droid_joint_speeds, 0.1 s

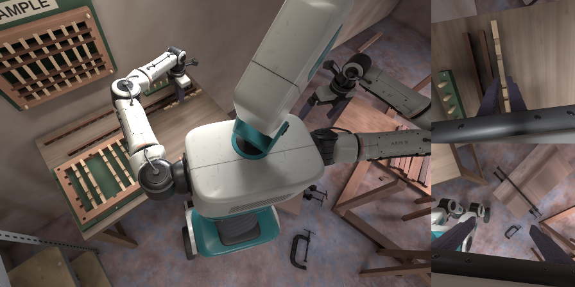R joints 46 117 -22 138 -58 93 -146, 225 -370 1039, 0 0 -100, 0 -100 0, 128. L joints 89 16 -102 61 95 -79 -22, 578 114 843, 0 0 -100, -91 -41 0, 20. Torso joints 339. Base. Camera -162 194 1729, 45 -19 -87, -24 -97 9

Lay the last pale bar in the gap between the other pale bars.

[-0.01, 0.00, 0.00, 0.00, 0.00, 0.00, 0.00, 0.00, -0.08, -0.02, -0.01, -0.06, -0.04, 0.06, -0.03, 0.84, 0.000, 0.000, 0.000, 0.00]
